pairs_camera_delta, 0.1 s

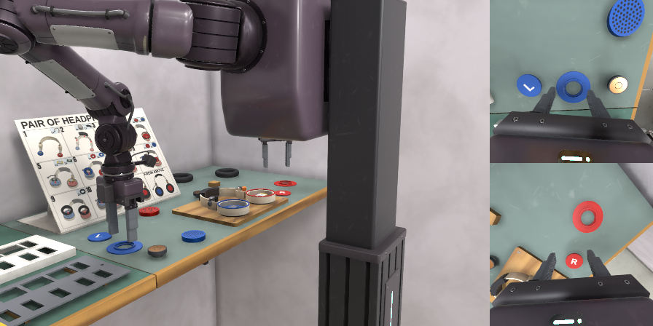R 101 0 1468, 1 98 19, 98 -4 18, 61. L -266 151 1001, 1 98 20, 74 12 -66, 61. Base. Camera 375, -1 -98 -20

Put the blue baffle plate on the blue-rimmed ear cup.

L: position x=+2 y=+5 z=+0 | base forward=+0 left=+0 turn_left=+0.0
